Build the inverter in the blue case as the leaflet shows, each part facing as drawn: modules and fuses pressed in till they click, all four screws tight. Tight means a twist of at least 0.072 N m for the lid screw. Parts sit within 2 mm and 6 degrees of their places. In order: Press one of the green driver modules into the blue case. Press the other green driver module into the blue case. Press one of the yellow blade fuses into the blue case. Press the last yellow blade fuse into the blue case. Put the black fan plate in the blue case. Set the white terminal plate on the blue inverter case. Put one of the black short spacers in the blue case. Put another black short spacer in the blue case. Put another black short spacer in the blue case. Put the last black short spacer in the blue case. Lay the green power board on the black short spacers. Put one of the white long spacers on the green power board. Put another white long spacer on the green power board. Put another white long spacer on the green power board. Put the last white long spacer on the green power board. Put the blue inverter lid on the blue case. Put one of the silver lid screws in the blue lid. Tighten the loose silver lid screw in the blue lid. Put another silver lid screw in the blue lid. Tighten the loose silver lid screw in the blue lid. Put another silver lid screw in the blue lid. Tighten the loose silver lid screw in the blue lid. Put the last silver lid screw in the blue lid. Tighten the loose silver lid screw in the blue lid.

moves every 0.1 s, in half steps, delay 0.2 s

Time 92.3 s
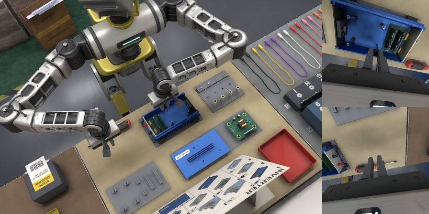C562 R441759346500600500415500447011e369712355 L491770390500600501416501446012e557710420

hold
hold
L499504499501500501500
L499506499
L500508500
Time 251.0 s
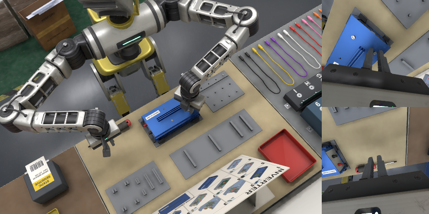C562 R441759346500600500415500447011e369712355 L516772387500600500590500457014e567698435

L500500500501390499500
L500500500500390500500
L500500500500390500500e497488500
L500500500500390500500
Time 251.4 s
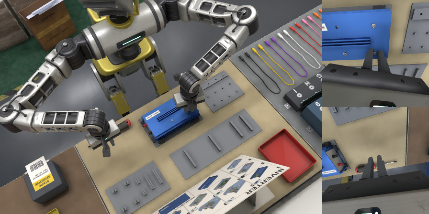C562 R441759346500600500415500447011e369712355 L516771387500600500593500538014e566696435

L500500500500390500500
L500500500500414500500
L500500500500460500500
L500500500500490500500
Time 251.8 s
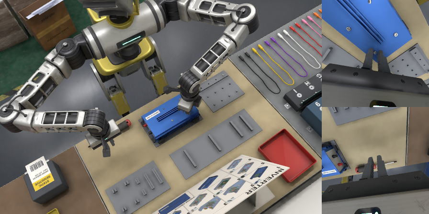C562 R441759346500600500415500447011e369712355 L516772387500600500534500594014e565694435

hold
L500500500501500501486
hold
hold
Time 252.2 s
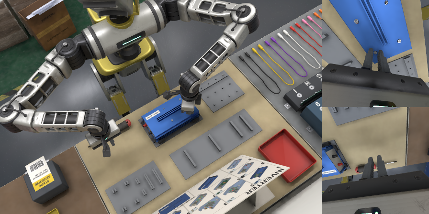C562 R441759346500600500415500447011e369712355 L516771387500600500516500599014e565694435

hold
L499500501500526500500e497494500
L499500501499570499500
L499500501499600499500
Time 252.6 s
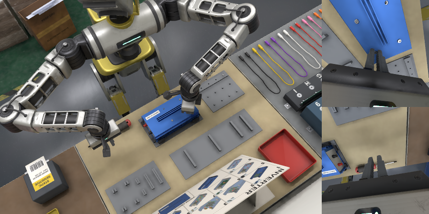C562 R441759346500600500415500447011e369712355 L516771386500600500516500599007e565694435

L500500503500610500500
L500500503500610500500
L501500501500610500500e504510502
L501500501500610500500
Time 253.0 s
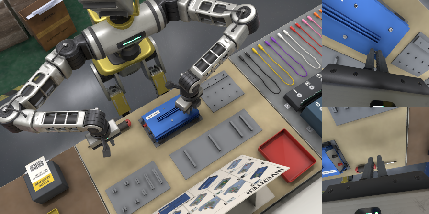C562 R441759346500600500415500447011e369712355 L516771386500600500573500568007e566695435

L501500501500610500500
L501500501500612500500e501504501
L501500501500612500500
L503500503501610499500
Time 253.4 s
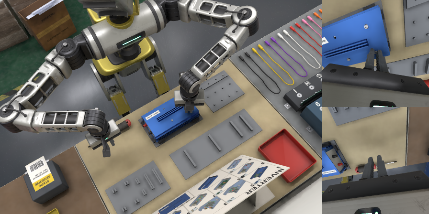C562 R441759346500600500415500447011e369712355 L516772386500600499600500492007e566698435

L503500503500610497500
L503500503499610499500e501504501
L504500502500610500500
L504500502500610500500
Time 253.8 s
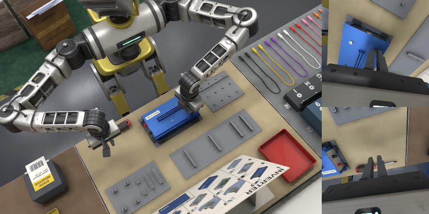C562 R441759346500600500415500447011e369712355 L516772386500600500560500420007e567699435

L503500500499610499500
L503500500500610497500e500504497
L503500500500610497500
L503500500499610499500
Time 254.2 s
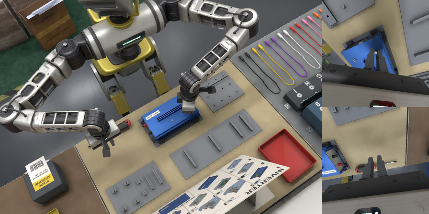C562 R441759346500600500415500447011e369712355 L516772387499600500481499402007e567701435

L503500500500610500500e503504503
L503500500500610500500
L503500500499610499500
L501500499499584499500e500498500
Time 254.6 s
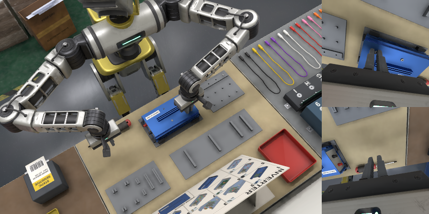C562 R441759346500600500415500447011e369712355 L516772387499600500414500448007e568702435

L501500499500540500500
hold
hold
L501500499499500499514
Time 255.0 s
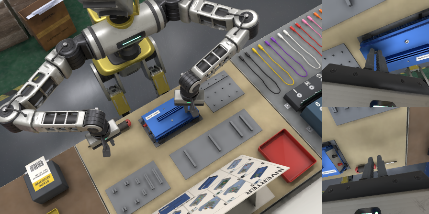C562 R441759346500600500415500447011e369712355 L516772387499600500400499505007e568702435

L501500499499500499506
hold
hold
L500500500500492500500
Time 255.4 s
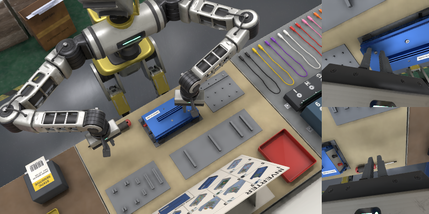C562 R441759346500600500415500447011e369712355 L516772387500600500400500506016e568702435

L500500500500452500500
L500500500500412500500
L500500500501394501500
L500500500501390501500e497490500
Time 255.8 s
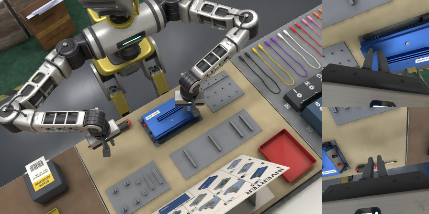C562 R441759346500600500415500447011e369712355 L516772387500600500400500490013e568702435

L500500500500390500500
L499500501500390500500
L499500501500390500500
L500500500500390500500
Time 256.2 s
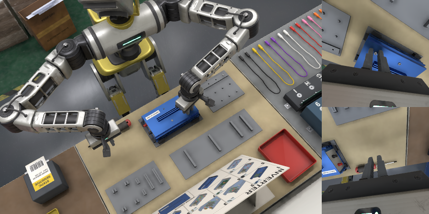C562 R441759346500600500415500447011e369712355 L516772386500600500439500421013e567701435

L500500500500390500500e499492499
L500500500501390501500
L500500500501390501500
L500500500500390500500e497490500
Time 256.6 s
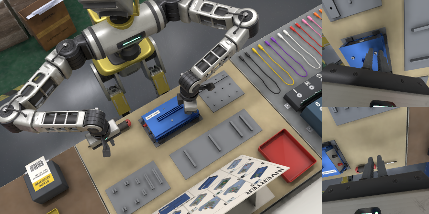C562 R441759346500600500415500447011e369712355 L516772387500600500518500402013e567700435

L500500500500390500500
L500500500500390500500
L501500499500390500500
L500500500500390500500e496488498
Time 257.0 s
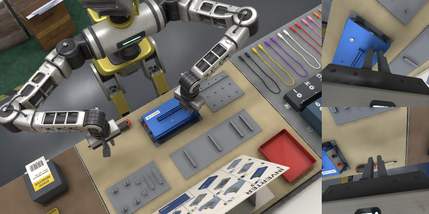C562 R441759346500600500415500447011e369712355 L516772387500600500585500447013e567698435

L500500500500390500500
L500498500500390500500
L500498500501390501500e497490500
L500500500501390501500
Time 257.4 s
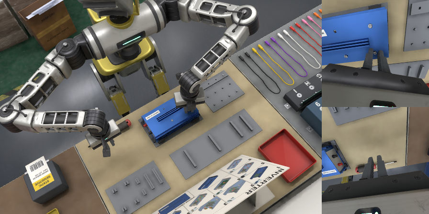C562 R441759346500600500415500447011e369712355 L516772387500600500596500528013e566697435

L500500500501390499500
L500500500501398499500
L500500500500436500500
hold
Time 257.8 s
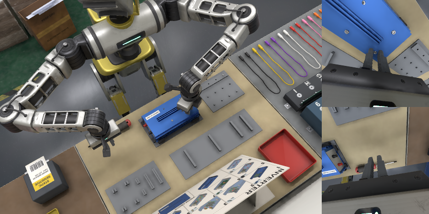C562 R441759346500600500415500447011e369712355 L516772387500600500553500585013e566695435

L500500500500496500500
L500500500500500500486
hold
hold
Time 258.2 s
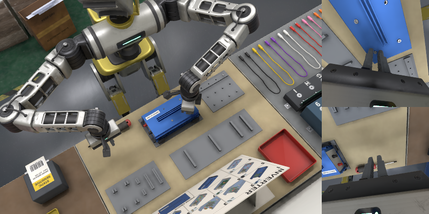C562 R441759346500600500415500447011e369712355 L516772387500600500516500599013e565694435

hold
L500500500500508500500e497494500
L500500500500546500500e499500499
L500500500500588500500
